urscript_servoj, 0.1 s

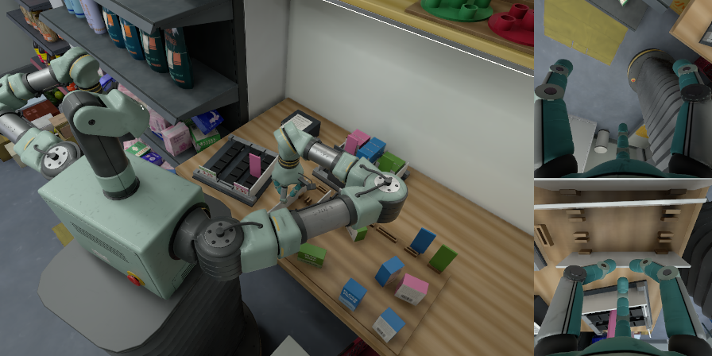R joints 89 44 -92 124 -126 107 91, 407 -179 94, 0 0 -100, -70 71 0, 24, tips 0 -20 147, 17 10 147, -18 10 147. L joints 110 89 -87 136 -122 134 -48, 272 401 205, 0 0 -100, 68 -74 0, 142, tips 0 82 147, 71 -41 147, -71 -41 147. Torso joints 381. Base. Camera -200 -450 929, 57 32 -75, 50 -87 1
servoj([1.5616, 0.7680, -1.6076, 2.1598, -2.1958, 1.8600, 1.5903]) # right
rq_move(212) # right
set_thumb([0.000, -0.020, 0.147]) # right
set_index([0.017, 0.010, 0.147]) # right
set_middle([-0.018, 0.010, 0.147]) # right
servoj([1.9231, 1.5562, -1.5176, 2.3710, -2.1358, 2.3337, -0.8347]) # left
rq_move(0) # left
set_thumb([0.000, 0.082, 0.147]) # left
set_index([0.071, -0.041, 0.147]) # left
set_middle([-0.071, -0.041, 0.147]) # left
set_torso([0.381])
set_base([0.000, 0.000, 0.0000])

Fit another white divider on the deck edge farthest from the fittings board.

servoj([1.5380, 0.7631, -1.6270, 2.1516, -2.2195, 1.8446, 1.5875]) # right
set_index([0.017, 0.009, 0.147]) # right
set_base([0.000, 0.000, 0.0001])
